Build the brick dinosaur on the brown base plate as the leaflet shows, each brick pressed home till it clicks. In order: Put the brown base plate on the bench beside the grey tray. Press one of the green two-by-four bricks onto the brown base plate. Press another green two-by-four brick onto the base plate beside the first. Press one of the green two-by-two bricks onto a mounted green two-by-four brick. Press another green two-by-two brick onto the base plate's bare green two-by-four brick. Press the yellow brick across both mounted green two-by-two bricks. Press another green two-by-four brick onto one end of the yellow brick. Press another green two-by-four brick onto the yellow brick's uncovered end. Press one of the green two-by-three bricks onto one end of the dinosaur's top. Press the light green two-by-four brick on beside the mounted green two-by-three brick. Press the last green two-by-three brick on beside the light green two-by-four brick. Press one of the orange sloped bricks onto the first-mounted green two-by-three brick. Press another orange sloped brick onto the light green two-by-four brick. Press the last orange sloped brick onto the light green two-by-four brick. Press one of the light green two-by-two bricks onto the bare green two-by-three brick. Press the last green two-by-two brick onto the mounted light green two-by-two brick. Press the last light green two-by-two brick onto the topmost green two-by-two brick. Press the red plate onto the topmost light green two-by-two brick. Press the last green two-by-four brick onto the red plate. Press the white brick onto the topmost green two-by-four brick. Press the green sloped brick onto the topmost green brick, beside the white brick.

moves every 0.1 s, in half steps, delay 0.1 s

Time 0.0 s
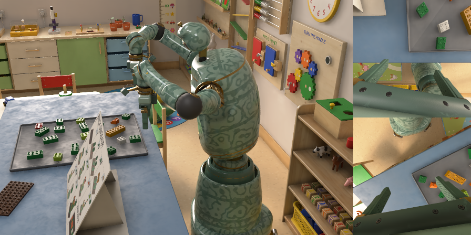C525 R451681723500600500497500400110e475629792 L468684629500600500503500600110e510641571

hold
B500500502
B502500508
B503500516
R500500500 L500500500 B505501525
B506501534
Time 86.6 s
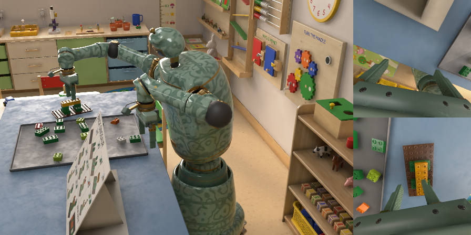C525 R366701730500600501430500571045e416650782 L471684589500600500462500592110e533640553

R528504447500460500500
R529506448499460501500
R529510448499460501500
R529512448500460500500
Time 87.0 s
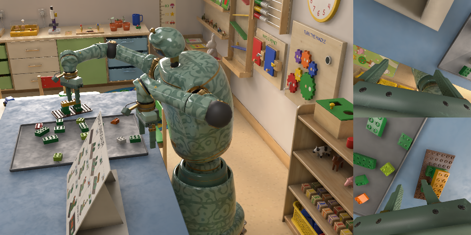C525 R372702719500600501412499548045e413650778 L471684589500600500462500592110e533640553

R527512448500460500500
R527512448499460499500
R528514450499460499500
R528514450500460500500
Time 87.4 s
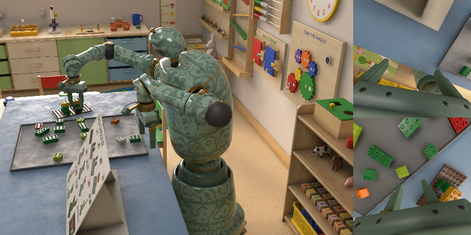C525 R378705707500600501402500521045e410650772 L471684589500600500462500592110e533640553

R528514450500460500500
R528516450499460499500
R528516450499460499500
R528516450499460501500
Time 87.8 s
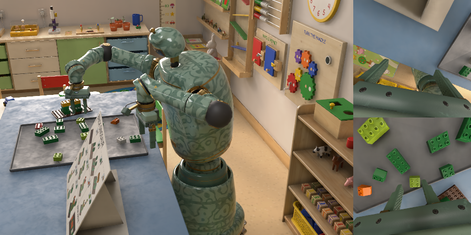C525 R383708697500600501400500492045e407650764 L471684589500600500462500592110e533640553

R527516451499462501500
R525516455500464500500
R520514464499470499500
R515510473499476499500
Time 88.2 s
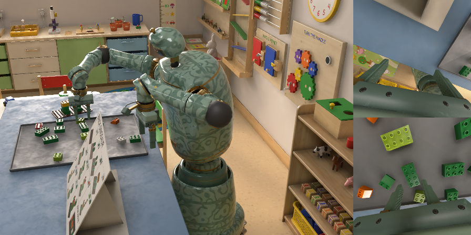C525 R389712687500600501406500465045e405651757 L471684589500600500462500592110e533640553

R509506484500486500500
hold
hold
hold
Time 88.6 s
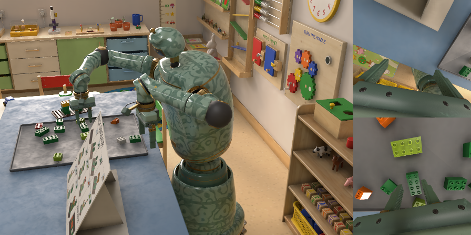C525 R390713684500600501410500457045e404651755 L471684589500600500462500592110e533640553

hold
R494502503500502500500
R490508505500504500500
R492518506
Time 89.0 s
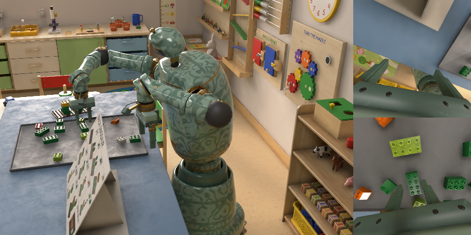C525 R389714684500600501409500458045e404652755 L471684589500600500462500592110e533640553

R497526503
R500528500
R501524499
R501514501
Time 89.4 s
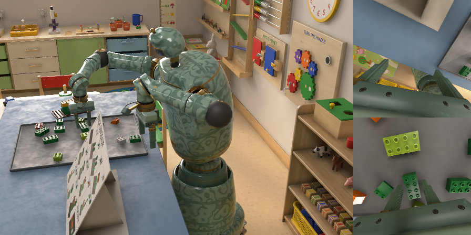C525 R389720685500600501409501459045e404655755 L471684589500600500462500592110e533640553

hold
hold
R500500500499502501460
R500500500500502500460
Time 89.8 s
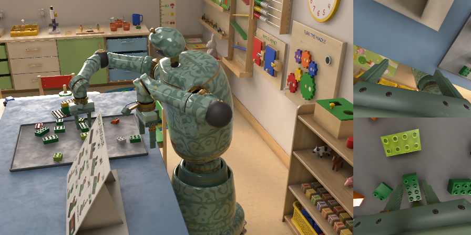C525 R389720685500600500409500459044e404655755 L471684589500600500462500592110e533640553

R501500501500500500460
R501498501500500500490
R501494501500500500490
R501478501500500500490
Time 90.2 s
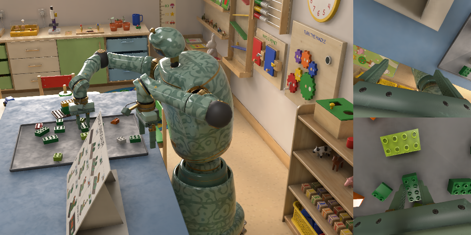C525 R389720685500600500409500459031e404655756 L471684589500600500462500592110e533640553

R500458503500502500500
R495452517500516500500
R490458534500530500500
R485468546499536499500
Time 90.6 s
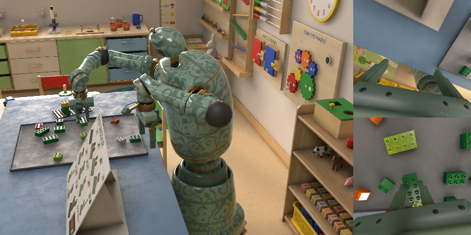C525 R388712688500600500405500469031e405651759 L471684589500600500462500592110e533640553

R483474550500538500500
R482478552500538500500
R483480553500538500500
R482482554500538500500
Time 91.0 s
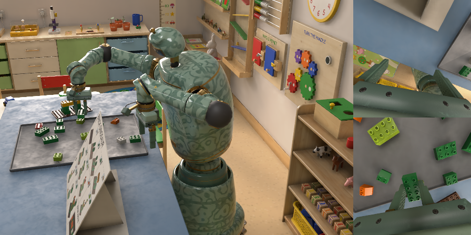C525 R384707699500600499400500496031e408650768 L471684589500600500462500592110e533640553

R482482554500538500500
R481482553501540499500
R481482553501538499500
R482484554501538501500
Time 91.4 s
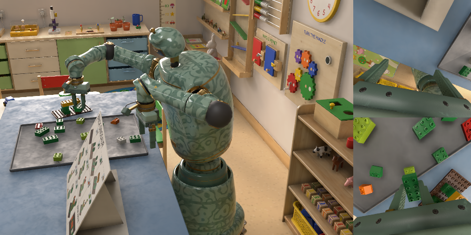C525 R379703710501600500403501524031e412650775 L471684589500600500462500592110e533640553

R482484554501538501500
R482484554500538500500
R481484553500538500500
R482488554500538500500
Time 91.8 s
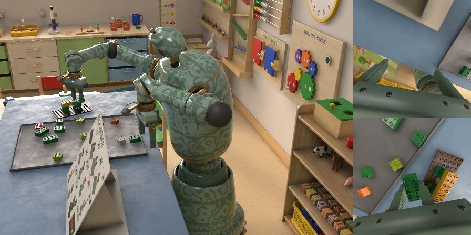C525 R375700721500600500414500550031e416650782 L471684589500600500462500592110e533640553

R482492554500538500500
R481498556500538500500
R479502554501538499500
R482506552501536499500
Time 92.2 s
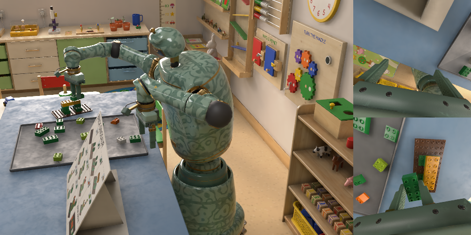C525 R371700733500600500431501572031e419652787 L471684589500600500462500592110e533640553

R485508546501534501500
R487506537501528501500
R491504527500520500500
R496502516
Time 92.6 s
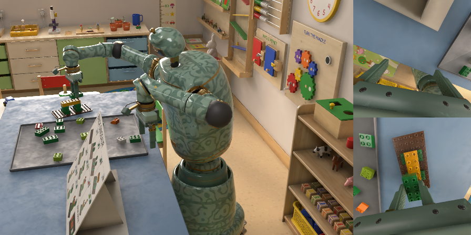C525 R368701741500600500447500585031e421653790 L471684589500600500462500592110e533640553

hold
hold
R500500500
hold
R497508500
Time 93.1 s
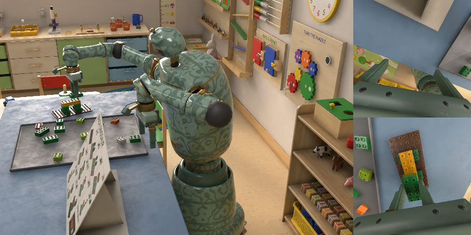C525 R368702742500600500448500585031e422654790 L471684589500600500462500592110e533640553

R497514500501498501500
R497512500
R500508503
R503504503
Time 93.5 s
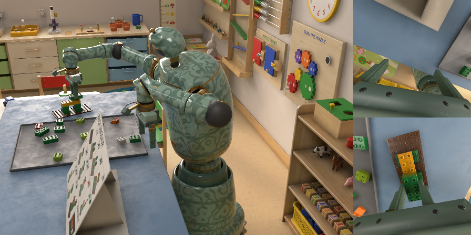C525 R367704742500600501447499585031e421654790 L471684589500600500462500592110e533640553

R506502503
R503500500
R500502497
R500510497
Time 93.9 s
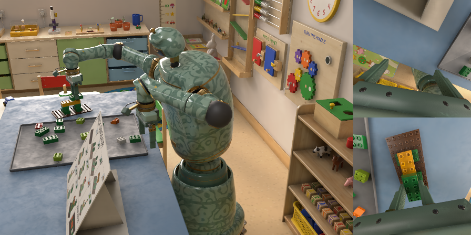C525 R368705742500600501447499585031e421655791 L471684589500600500462500592110e533640553

R500518500
R500526503
R500532503
R500528503
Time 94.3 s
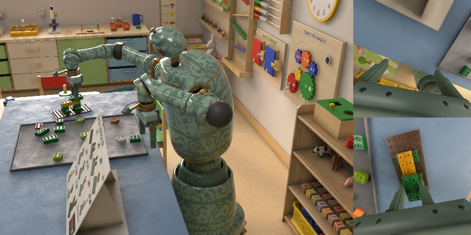C525 R367706742499600500447499585031e421655791 L471684589499600500462500592110e533640553

R500524503
R500512503
R500500503
R500496503
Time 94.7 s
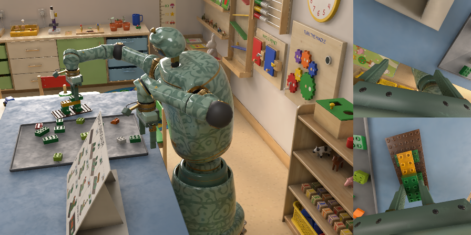C525 R367706742499600500447499585031e421655791 L471684589500600500462500592110e533640553

R501496501
hold
hold
hold
R501498501500500500514
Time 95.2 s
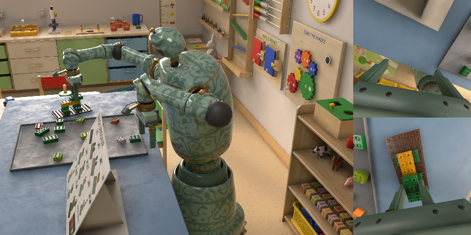C525 R367706742500600501447499585031e421655791 L471684589500600500462500592110e533640553

hold
hold
hold
R500494500
R501478499
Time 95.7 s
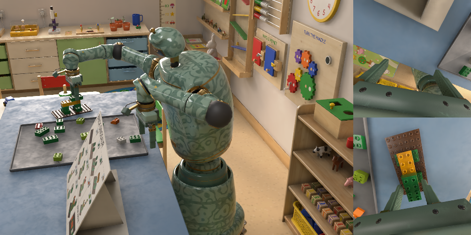C525 R367705742500600501447499585045e421655791 L471684589500600500462500592110e533640553

R500462494
R495462482499496501500
R487470464497490503500
R477480437497484506500e472480460
